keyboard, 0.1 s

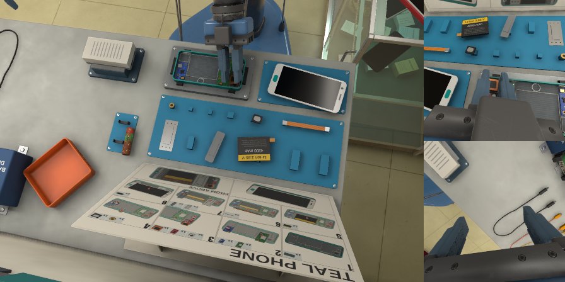R -499 573 421, 1 100 -10, -63 -7 -78, 94. L -23 726 347, 2 66 -75, -95 24 19, 19. Base. Camera 1620, -9 96 26, 100 9 0

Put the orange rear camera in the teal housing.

L> f1 w1 x1
